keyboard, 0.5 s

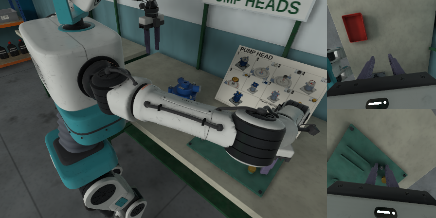R 373 611 427, 0 100 0, -20 0 -98, 26. L -54 406 1017, 0 100 0, 71 0 71, 52. Base. Camera 625, 1 63 78, 100 -1 0

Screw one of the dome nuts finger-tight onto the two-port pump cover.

R> r1 x26
